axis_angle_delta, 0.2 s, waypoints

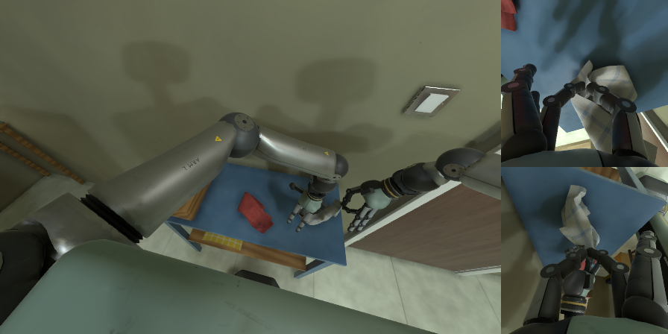R 476 -264 156, 0 42 -91, -94 -30 -15, 0, tips 0 -4 145, 23 87 141, 0 10 147, -23 89 140. L 465 -139 55, 0 0 -100, 86 -51 0, 0, tips 0 13 144, 23 -78 145, 0 -4 146, -23 -82 144. Base. Camera 129 14 728, 60 15 -78, 23 -97 0

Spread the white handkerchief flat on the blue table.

right position: 0.0 0.0 0.1; gripper: 0.0; thumb: 0.0 2.5 -1.5; index: 0.0 0.1 -0.1; middle: 0.0 -3.9 -2.6; ring: 0.0 0.1 0.0
left position: 0.0 0.1 0.2; thumb: 0.0 -2.4 -1.3; index: 0.0 0.0 0.0; middle: 0.0 3.4 -2.5; ring: 0.0 0.1 0.0
base: 0.0 0.0 0.0
